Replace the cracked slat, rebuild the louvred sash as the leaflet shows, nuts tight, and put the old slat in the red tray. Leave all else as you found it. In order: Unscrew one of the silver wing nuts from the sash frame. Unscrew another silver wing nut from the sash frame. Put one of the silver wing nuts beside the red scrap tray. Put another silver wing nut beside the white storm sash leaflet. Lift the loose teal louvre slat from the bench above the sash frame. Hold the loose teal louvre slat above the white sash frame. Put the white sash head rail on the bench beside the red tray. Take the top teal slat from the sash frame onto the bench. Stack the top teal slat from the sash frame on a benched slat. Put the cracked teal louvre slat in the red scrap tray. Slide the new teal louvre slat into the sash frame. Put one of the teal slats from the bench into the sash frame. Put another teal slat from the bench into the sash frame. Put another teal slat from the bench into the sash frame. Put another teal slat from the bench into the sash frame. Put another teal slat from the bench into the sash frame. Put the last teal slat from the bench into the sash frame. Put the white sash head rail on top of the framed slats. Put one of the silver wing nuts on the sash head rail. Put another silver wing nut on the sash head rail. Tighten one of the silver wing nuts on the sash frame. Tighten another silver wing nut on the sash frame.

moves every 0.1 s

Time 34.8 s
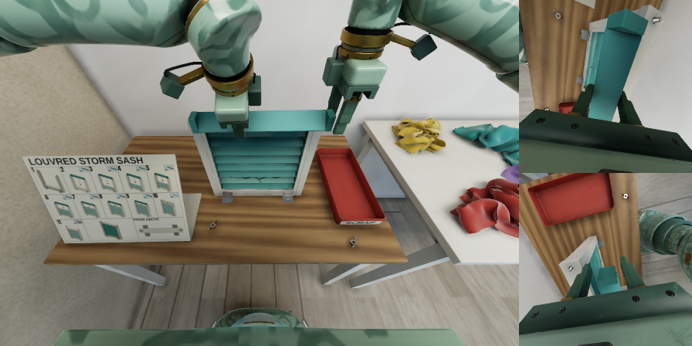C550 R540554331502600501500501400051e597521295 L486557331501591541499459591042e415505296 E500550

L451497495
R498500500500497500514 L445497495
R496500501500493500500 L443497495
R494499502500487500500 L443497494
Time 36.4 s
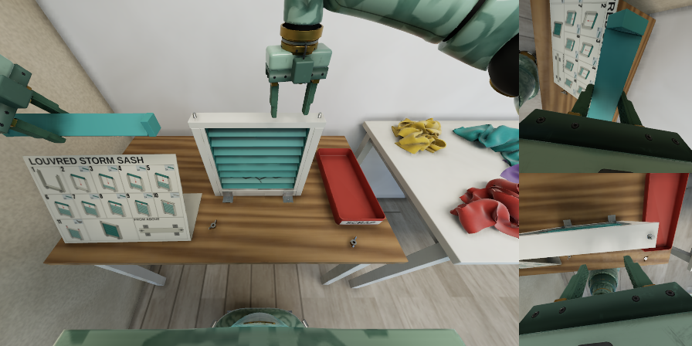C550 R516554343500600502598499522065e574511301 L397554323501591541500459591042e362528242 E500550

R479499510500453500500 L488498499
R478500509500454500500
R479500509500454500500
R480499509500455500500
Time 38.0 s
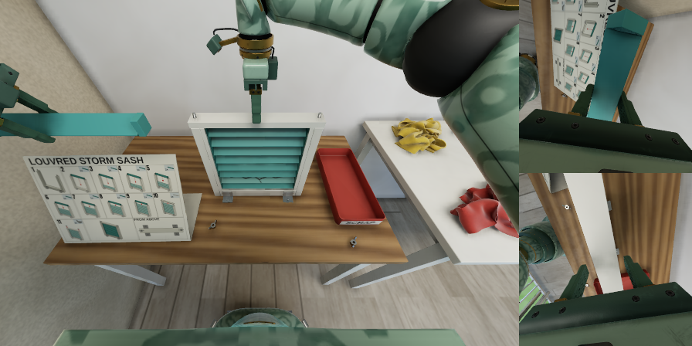C550 R498559352500600501500499600065e551513302 L393554323500591541500459591042e362529241 E500550

R501514500
R501512500500500500460
R501507500500500501460
R500502499500500500460
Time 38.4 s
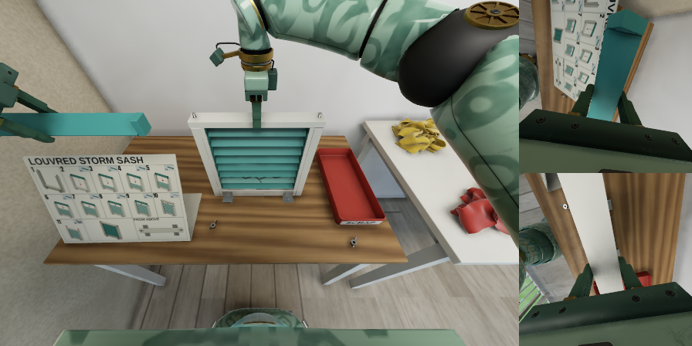C550 R498565352500600501500499600045e552516304 L393553323500591541500459591042e362529241 E500550

R500500499500500500490
R500498499500500500490
R500486499500500500490
R501471499500501500500
R502456498501502500500
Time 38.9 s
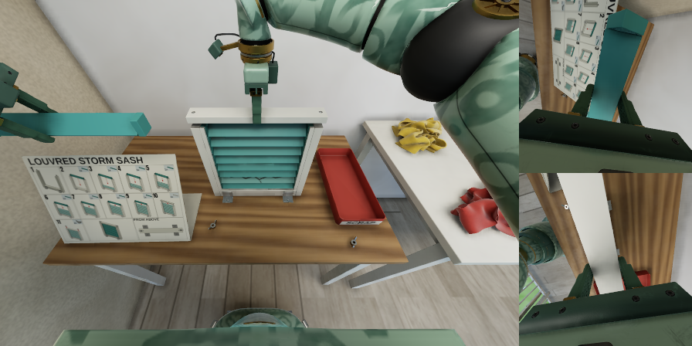C550 R498560351500600500500500600046e551513302 L393553323500591541500459591042e362529241 E500550

R506451496501505500500
R518467492500514500500
R531489487500523500500
R540501484500529500500
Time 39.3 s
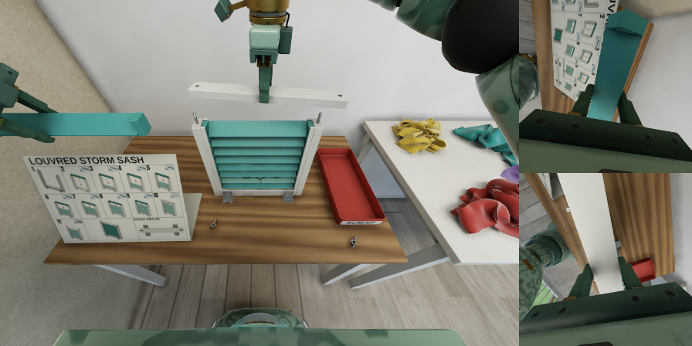C550 R505547349500600502520499598046e558505300 L393554323500591541500459591042e362529241 E500550

R542503481500531501500
R542504480499532500500
R542504480499532500500
R543504480499532500500e547510490
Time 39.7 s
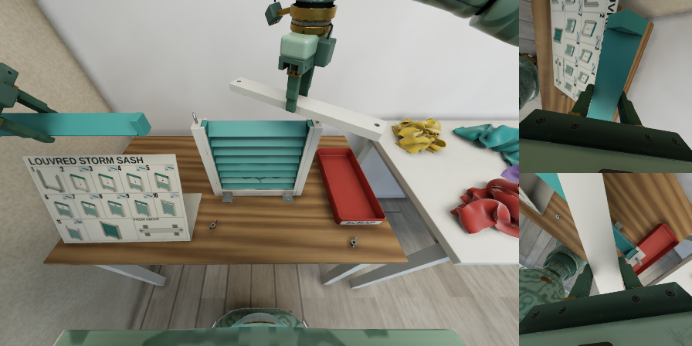C550 R522549341499600501562499579046e580506298 L393553323500591541500459591042e362529241 E500550

R543504480499533500500
R543504481499533500500
R542504481499532500500
R541504481500531500500
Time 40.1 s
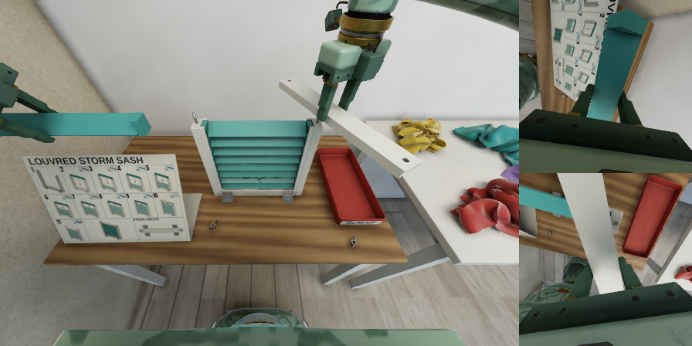C550 R540551333499600501591501541046e598510291 L393553323500591541500459591042e362529241 E500550

R539507482500530499500
R534519485499526499500
R526534490499520500500
R515547495499512500500
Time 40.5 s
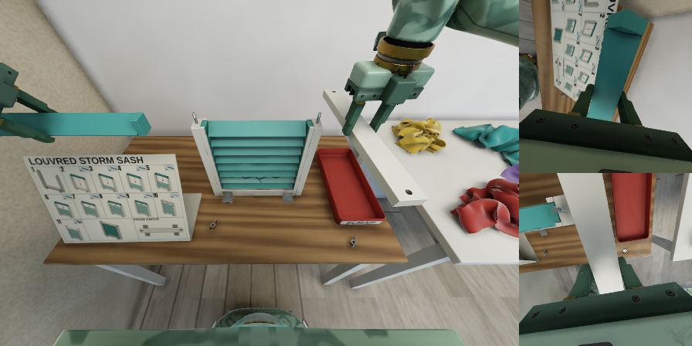C550 R554559327499600501600501504046e611518284 L393553323500591541500459591042e362529241 E500550

R506553500
R501555502500501500500
R500556503
R501556503
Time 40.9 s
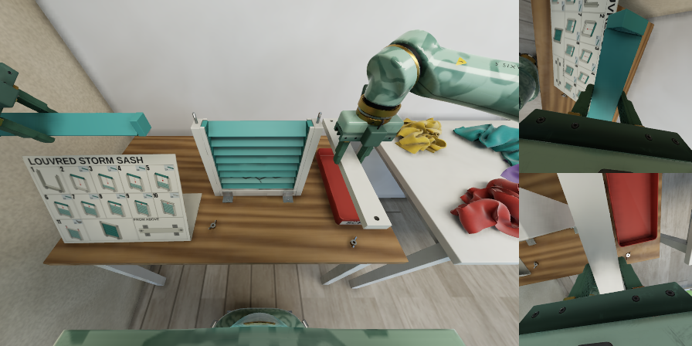C550 R556580328500600501600500500046e614530284 L393553323500591541500459591042e362529241 E500550

R501556503
R500555503
R500556503
R500556503
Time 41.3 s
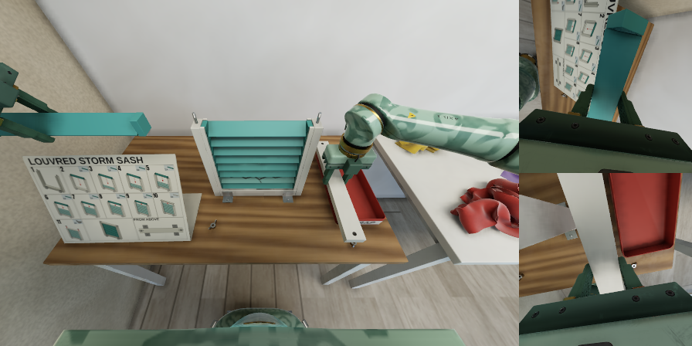C550 R556607330500600500600500500046e613543285 L393553323500591541500459591042e362529241 E500550

R500555503
R500553503
R500550503
R500544502
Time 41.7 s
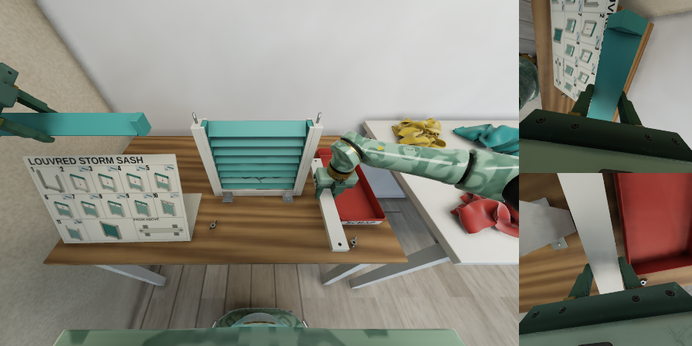C550 R556630331500600500600500500046e609554286 L393553323500591541500459591042e362529241 E500550

R500537501
R500530500
R500525499
R500514500
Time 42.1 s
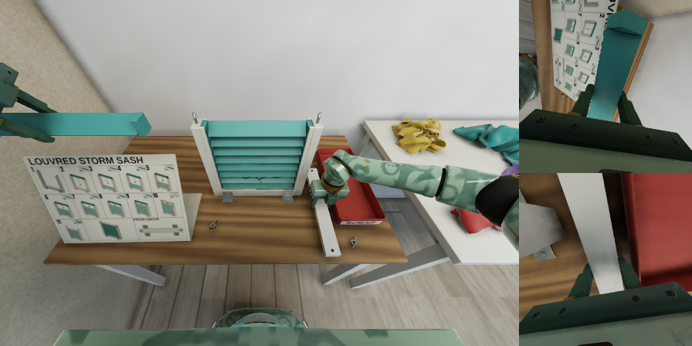C550 R556645331500600501600500500046e606562286 L393553323500591541500459591042e362529241 E500550

R500504500
hold
hold
R500503500
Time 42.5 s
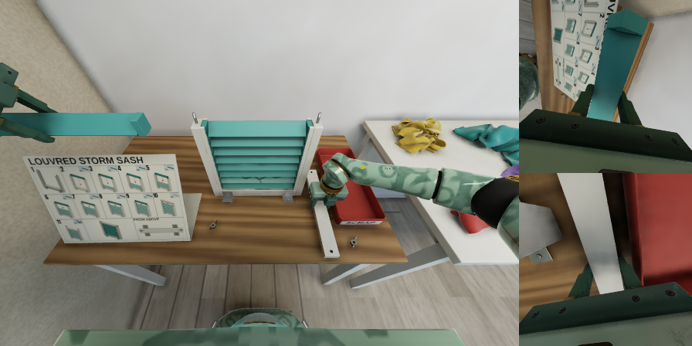C550 R556646331500600501600500500046e606563286 L393553323500591541500459591042e362529241 E500550

R499508499500500500514
R499507499
hold
hold
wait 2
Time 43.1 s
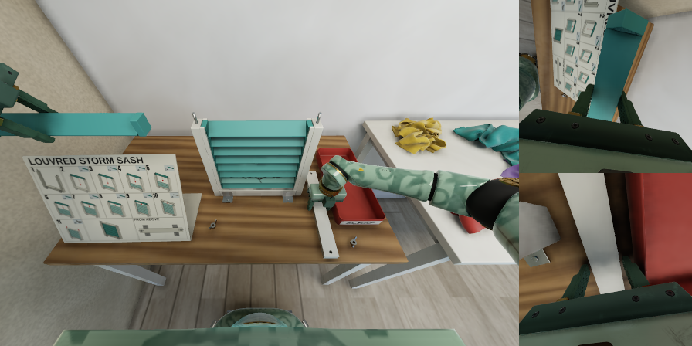C550 R556648331500600501600500500060e605564286 L393553323500591541500459591042e362529241 E500550

R500485500
R500470499500500500494
R498456499
R496448497
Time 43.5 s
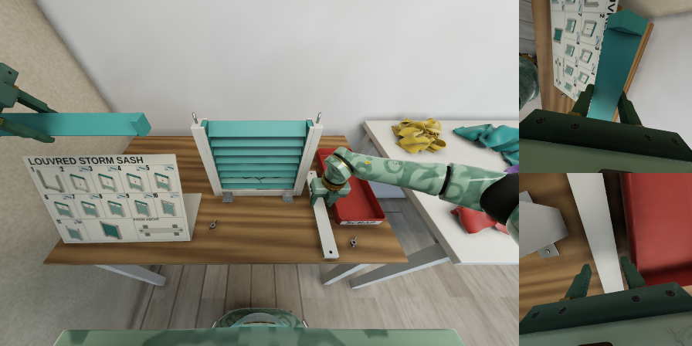C550 R556640331500600501600500500054e608559286 L393553323500591541500459591042e362529241 E500550

R494443497
R494442496
R493442496
R493443496
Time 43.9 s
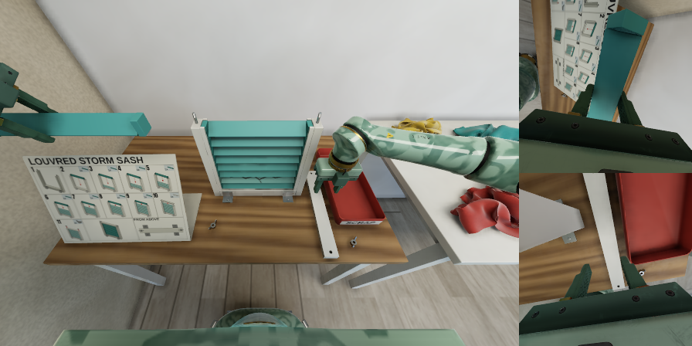C550 R553613330500600501600500500054e611547287 L393553323500591541500459591042e362529241 E500550

R493443495
R493442495
R493443496
R493442496
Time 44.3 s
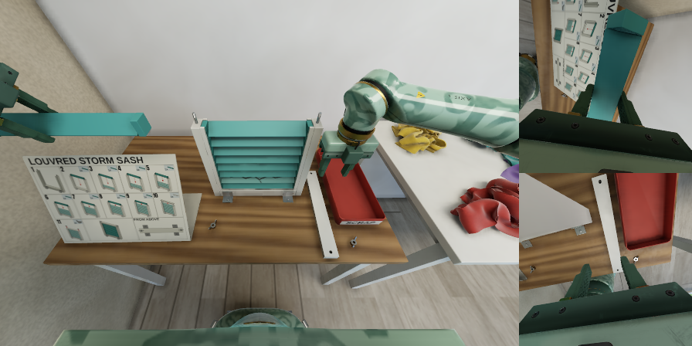C550 R550589328500600501600500500054e611535288 L393553323500591541500459591042e362529241 E500550

R492442497500499500500
R490445498500496499500
R483455502502489497500
R476468507504481496500
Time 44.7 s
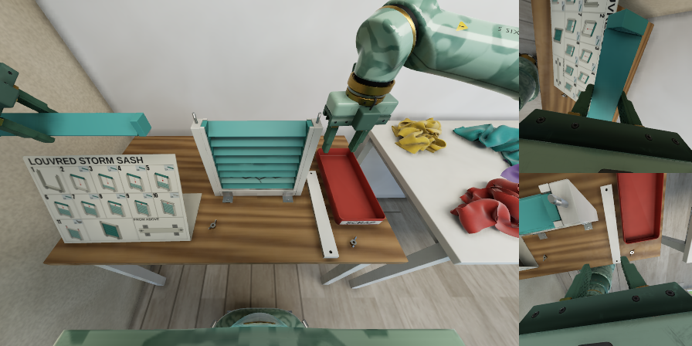C550 R545567328501600503600499507054e606522290 L393553323500591541500459591042e362529241 E500550

R470484512506474494500
R465494517507468493500
R458499520508461491500
R454499522510458491500
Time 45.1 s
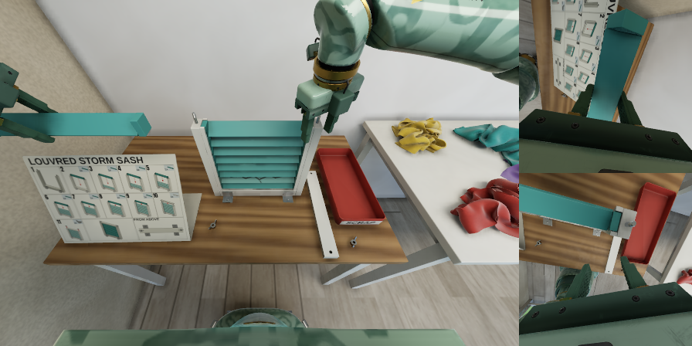C550 R530563334508599514585486550054e591514296 L393553323500591541500459591042e362529241 E500550

R451499523511456491500
R452498523510457491500
R455499521509460492500
R460499518509464493500
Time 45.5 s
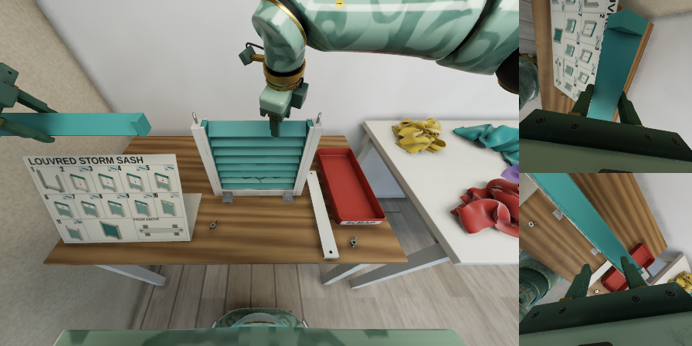C550 R510562344507594533538467586054e574511301 L393553323500591541500459591042e362529241 E500550

R467499515508470494500
R474501511506476496500
R482509507504484498500
R490516504502491499500
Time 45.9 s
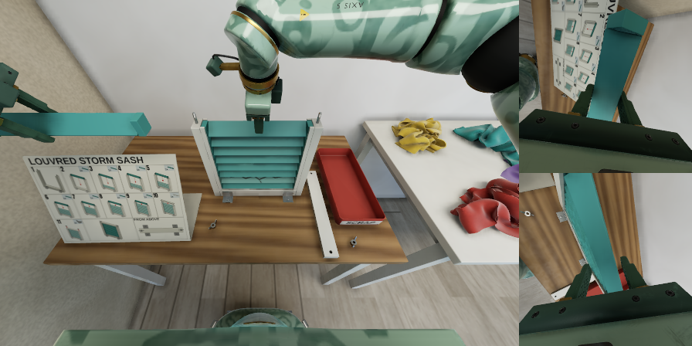C550 R499564349501591542503458591054e567512302 L393553323500591541500459591042e362529241 E500550

R496513502
hold
hold
hold
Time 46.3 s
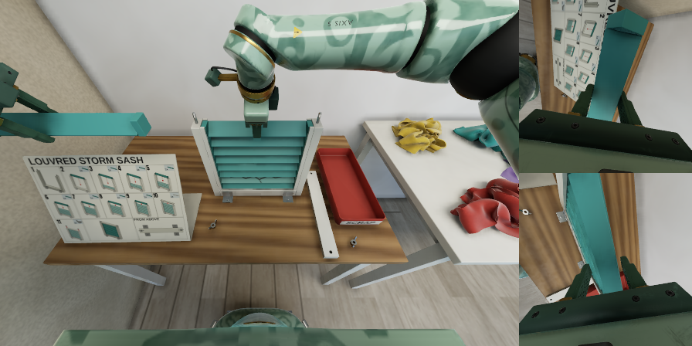C550 R498567350500591543500457591054e566513303 L393553323500591541500459591042e362529241 E500550

R501506503
R500513506
R500515507
R500512506501500500500
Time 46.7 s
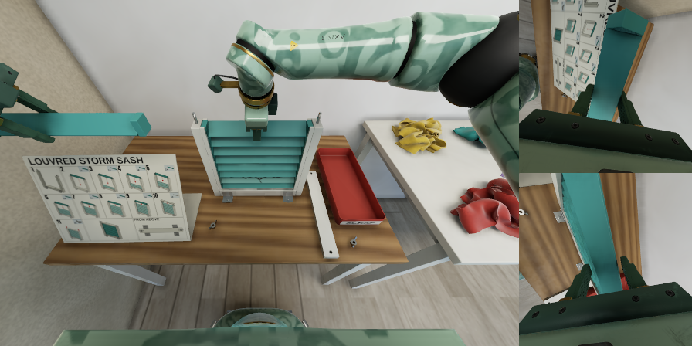C550 R498572352500591542500458591054e565516304 L393553323500591541500459591042e362529241 E500550

R501507503
R501502501
hold
R500500499500500500460
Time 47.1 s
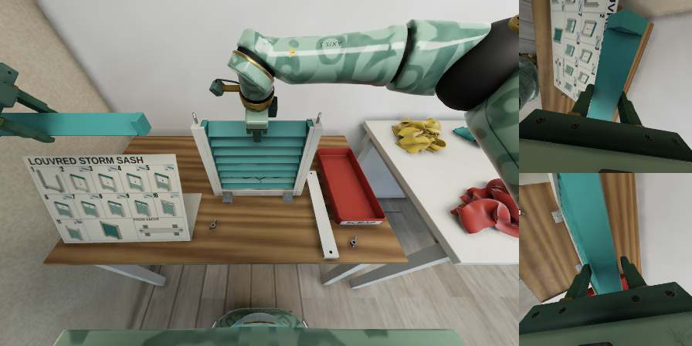C550 R498573353500590543500457590053e565518304 L393553323500591541500459591042e362529241 E500550

R500500499500500500460
R500499499500500500460
R500499499500500500490
R500497500500500500490
R500485500500500500490
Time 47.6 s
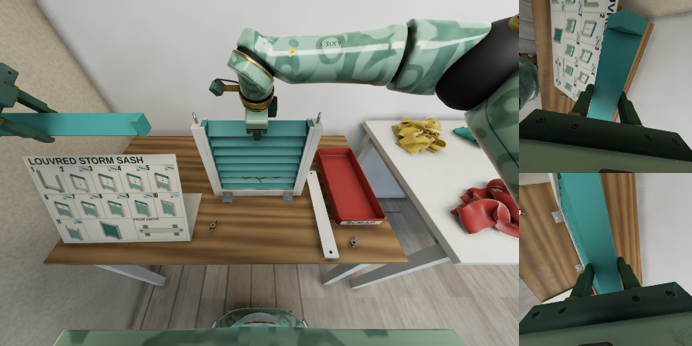C550 R498573353500590543500457590042e565517304 L393553323500591541500459591042e362529241 E500550

R500470498
R500457493
R501454486
R502475470
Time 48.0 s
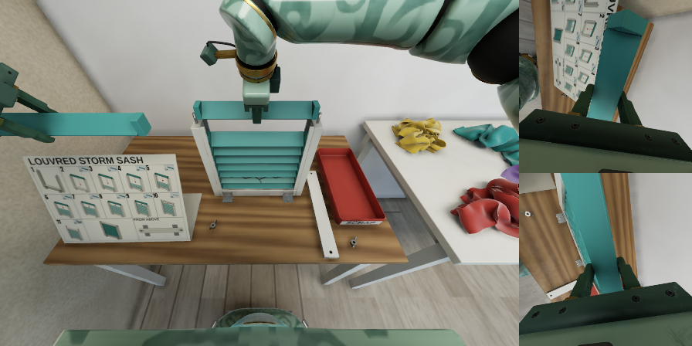C550 R498556349499590543500457590042e566508301 L393553323500591541500459591042e362529241 E500550

R504502458
R509530465500500499500
R512547480499500498500
R513556491
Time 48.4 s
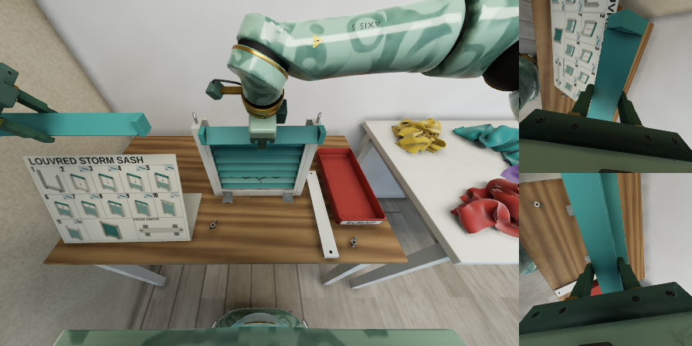C550 R501570337501590543500457590042e571510301 L393553323500591541500459591042e362529241 E500550

R514556494499500499500
R514555494500500499500e509534507
R514555495501500498500
R514556495
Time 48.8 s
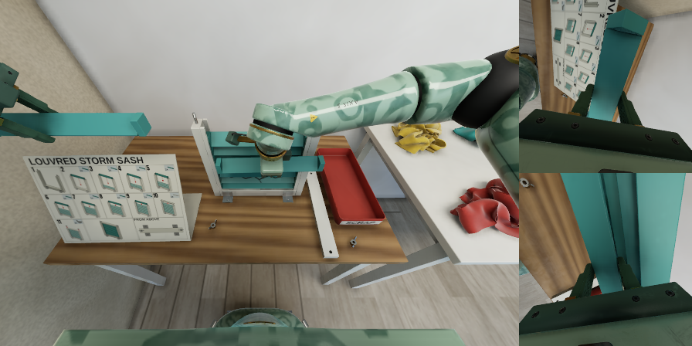C550 R507595335503590543499457590042e574524304 L393553323500591541500459591042e362529241 E500550

R514555495500500499500
R514555495500500499500
R514554495500500499500
R513553495500500499500
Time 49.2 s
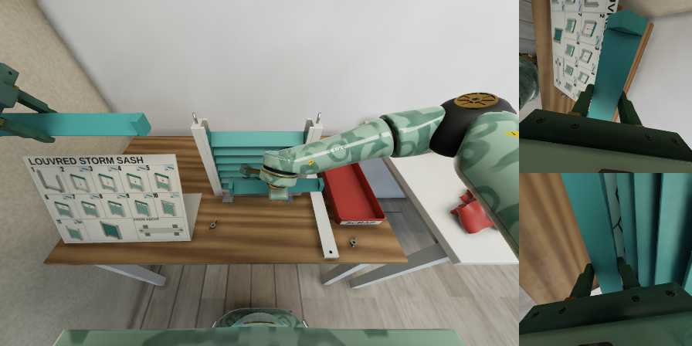C550 R513618333505590543498457590042e576538305 L393553323500591541500459591042e362529241 E500550

R511551496500500499500
R507543497
R504536498
R502531499
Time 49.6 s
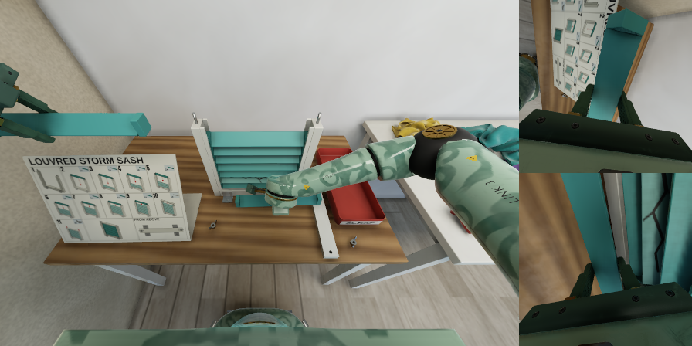C550 R516637333506590543497457590042e576550304 L393553323500591541500459591042e362529241 E500550

R501526499
R500515499
hold
hold
hold
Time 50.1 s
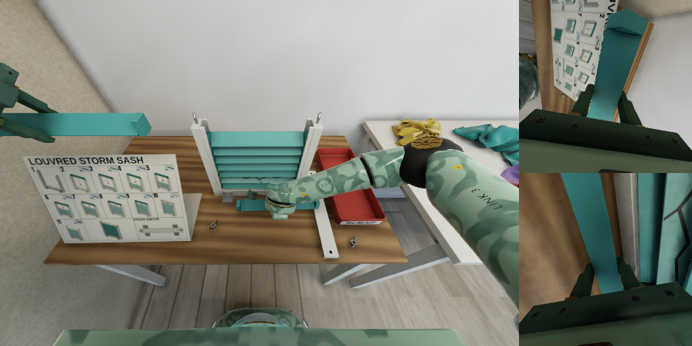C550 R516642333506590543497457590042e575556303 L393553323500591541500459591042e362529241 E500550

R500504500499500499500
R501508500498500499511
hold
hold
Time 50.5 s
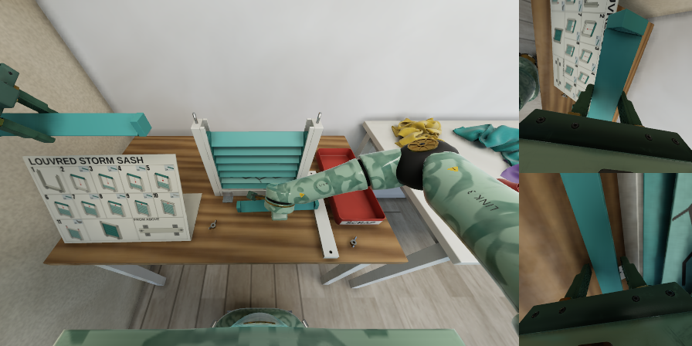C550 R516645333507591541497459591053e574557303 L393554323500591541500459591042e362529241 E500550

R500500499
hold
hold
hold
R500488495
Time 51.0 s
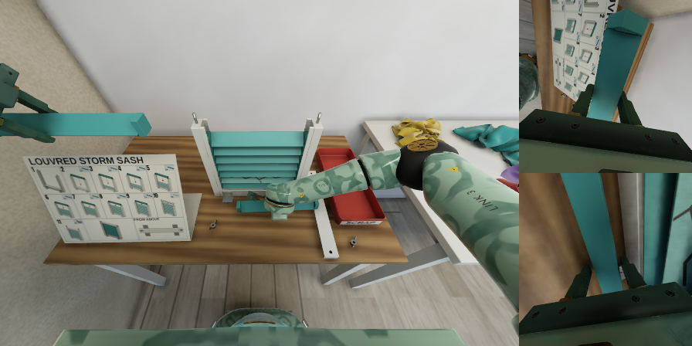C550 R516645333507591541497459591053e574557303 L393554323500591541500459591042e362529241 E500550

R498475490
R495462490
R491454493500500501500
R488449500
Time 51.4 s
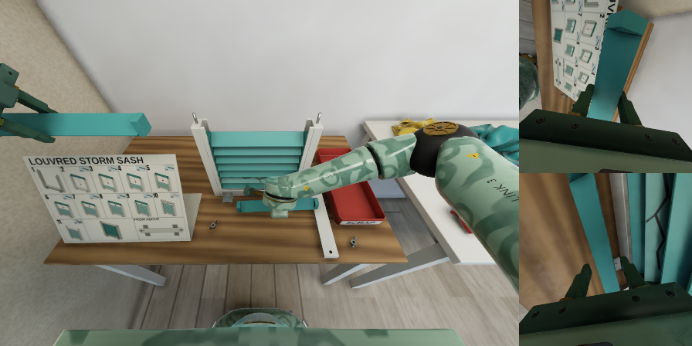C550 R514630329506591542497458591053e575548304 L393554323500591541500459591042e362529241 E500550

R487448504500500501500
R486448506500500501500
R485448506500500501500
R485448507500500501500
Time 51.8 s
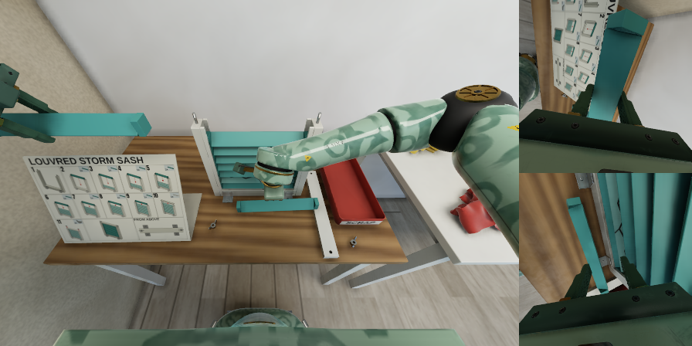C550 R508608331504591542498458591053e574534305 L393554323500591541500459591042e362529241 E500550

R486449507500500501500
R486449507501500501500
R486448507501500502500
R486449510
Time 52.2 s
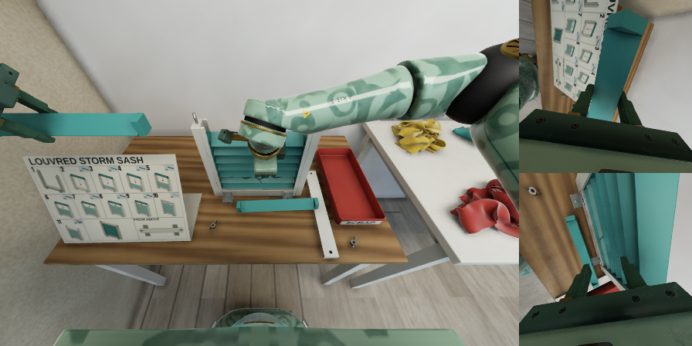C550 R502587334502590543499457590053e571521304 L393554323500591541500459591042e362529241 E500550

R487453516500500501500
R490467528500500501500
R494484536
R498502531501500501500
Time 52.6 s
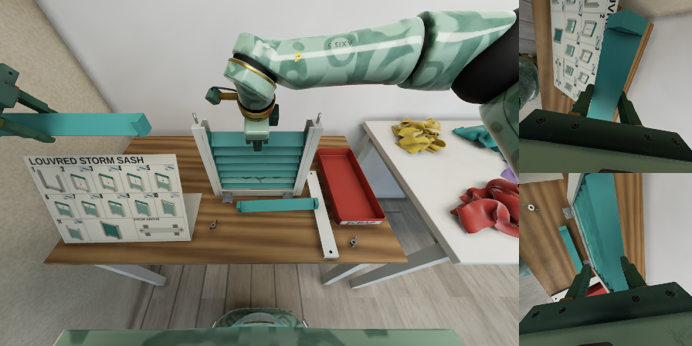C550 R498572345501591542500458591053e567515303 L393554323500591541500459591042e362529241 E500550

R500513518
R501511507501500501500
hold
hold
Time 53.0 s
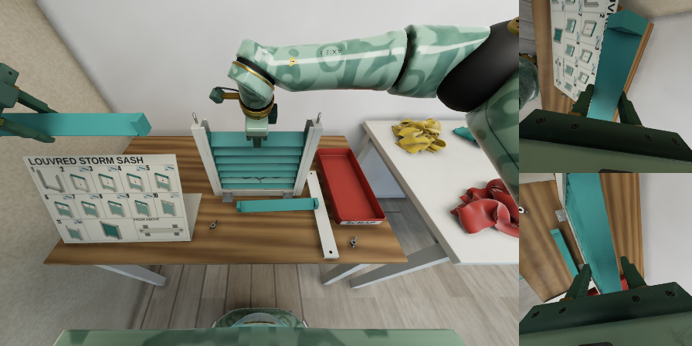C550 R498576350500590543500457590053e566518304 L393553323500591541500459591042e362529241 E500550

hold
R500507503
R500513506
R500515507
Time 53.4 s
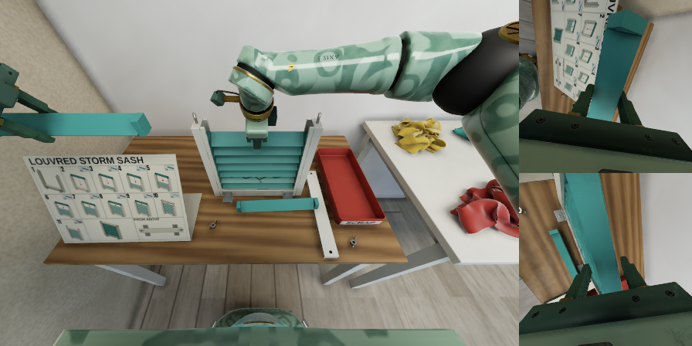C550 R498579351500590543500457590053e566520305 L393553323500591541500459591042e362529241 E500550

R500513506
R500508503
hold
hold
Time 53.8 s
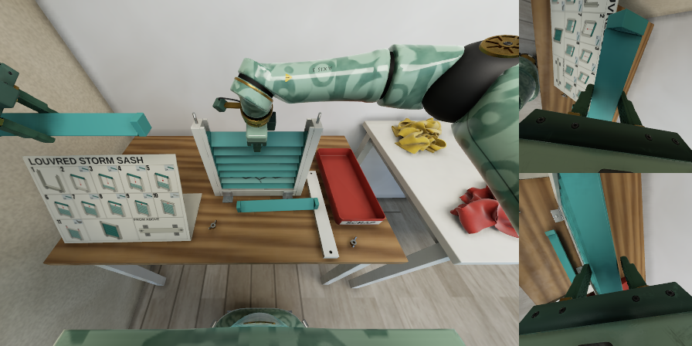C550 R498583353500590543500457590053e565522305 L393554323500591541500459591042e362529241 E500550

R501499499500500500460
R501499500500500500460
R500499500500500500460
R500499499500500500490
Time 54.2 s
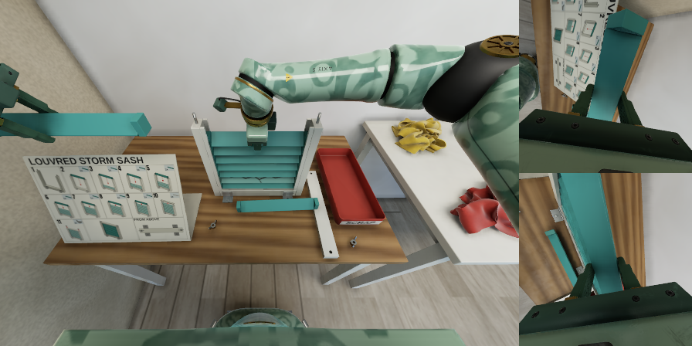C550 R498583353500590543500457590042e565522305 L393554323500591541500459591042e362529241 E500550

R500497499500500500490
R500485499500500500490
R500470500
R500455500
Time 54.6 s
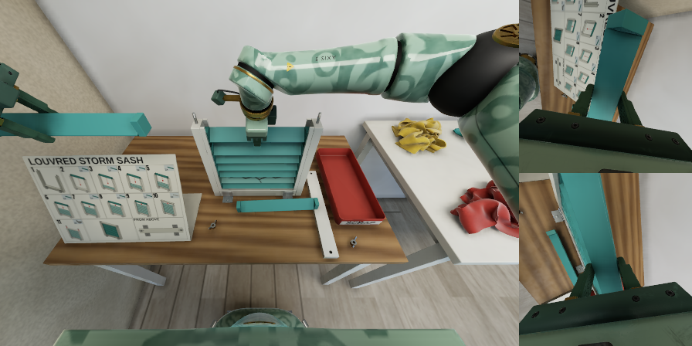C550 R498576353500590543500457590042e565519304 L393554323500591541500459591042e362529241 E500550

R500447497e500474493
R500449487
R501461475
R503488464
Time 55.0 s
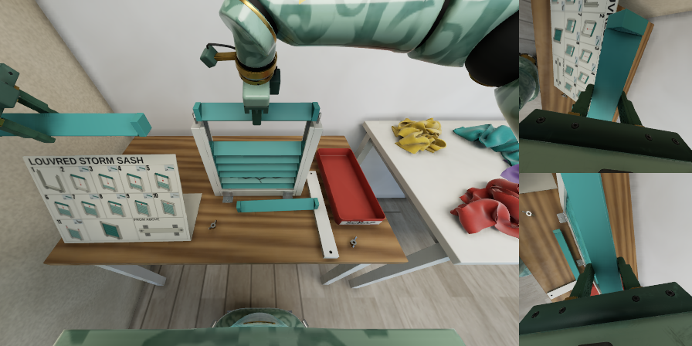C550 R498557348500590543500457590042e566508301 L393554323500591541500459591042e362529241 E500550

R506514459
R510536466500500499500
R513549476499500498500
R513555483
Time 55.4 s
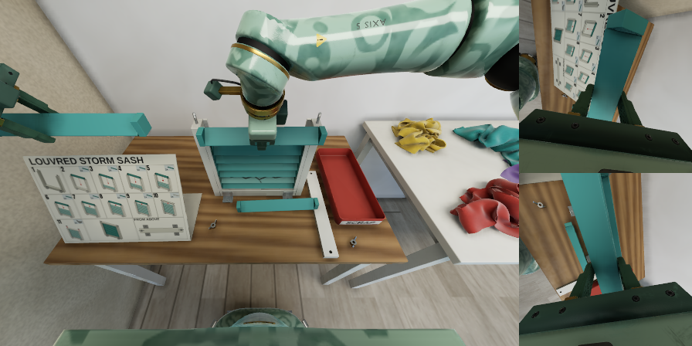C550 R501569334501590543500457590042e572511302 L393554323500591541500459591042e362529241 E500550

R513555485500500499500
R514554484500500499500
R514553484500500498500
R513553484
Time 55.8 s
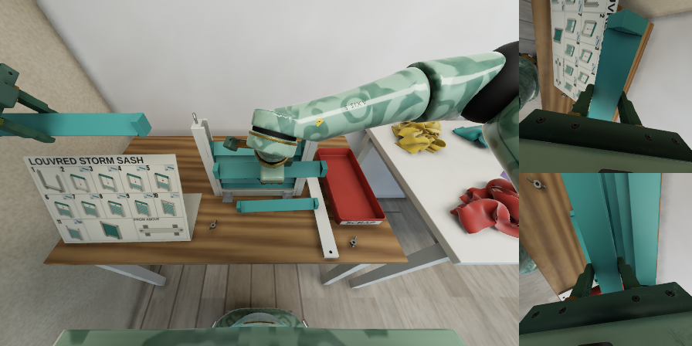C550 R507593328503590543499457590042e575523304 L393554323500591541500459591042e362529241 E500550

R513554485500500499500
R514553485500500499500
R514553485500500498500
R512552486
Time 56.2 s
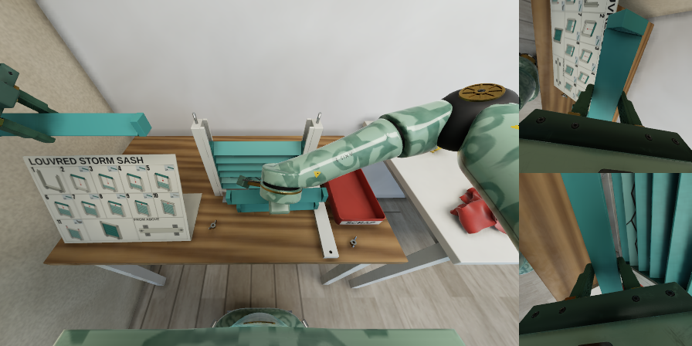C550 R513616322505590543498457590042e575537305 L393554323500591541500459591042e362529241 E500550

R510549488500500499500
R508543491
R504536495
R502530497
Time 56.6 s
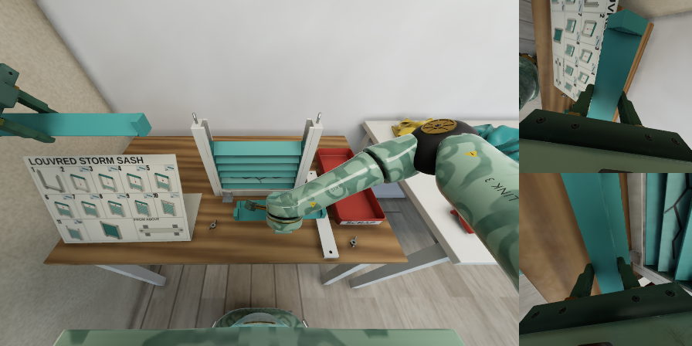C550 R516635319506590543497457590042e574549304 L393554323500591541500459591042e362529241 E500550

R501526498
R501515499
hold
R500499500
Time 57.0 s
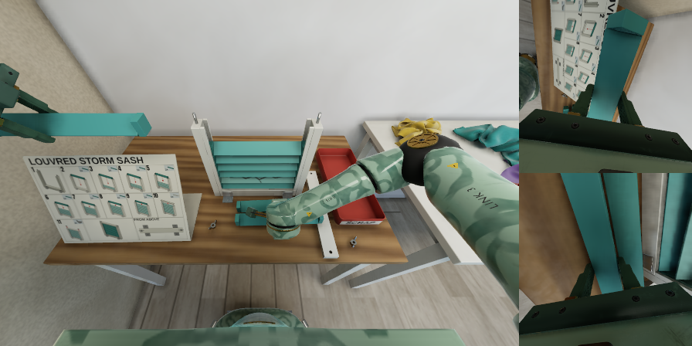C550 R516642318506590543497457590042e573555303 L393554323500591541500459591042e362529241 E500550

hold
R500500500
R500504500e496500501
R500507499500500500511e494499502
R500505499
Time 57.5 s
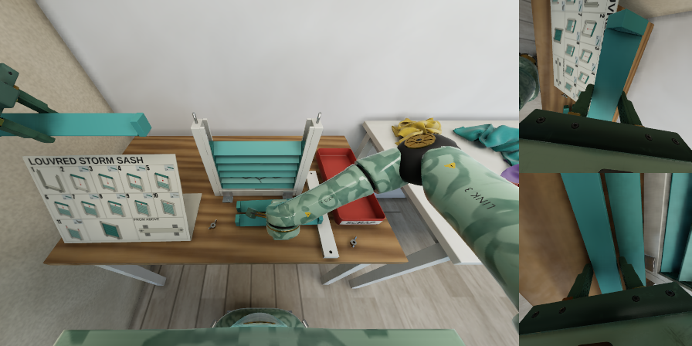C550 R516644318506590543497457590053e572554304 L393553323500591541500459591042e362529241 E500550

hold
R501500500
hold
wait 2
R499487494
